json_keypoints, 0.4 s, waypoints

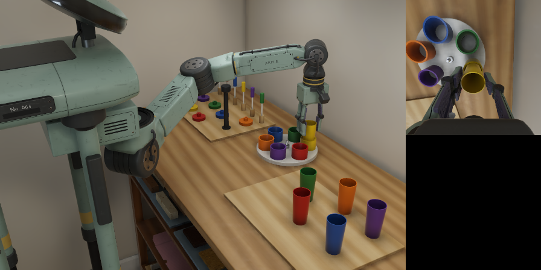R 823 29 92, 0 0 -100, 99 -17 0, 46. Base. Camera -38 -1025 747, 37 81 -45, 90 -43 -3
{"arm": {"points": [822.4, 29.1, 211.8, 790.4, 34.8, 91.7, 855.0, 23.7, 91.8]}, "base": [0.0, 0.0, 0.000]}

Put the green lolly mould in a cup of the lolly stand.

{"arm": {"points": [822.8, 29.4, 216.7, 787.0, 35.5, 96.7, 858.4, 23.3, 96.7]}, "base": [-0.4, 0.2, 0.000]}
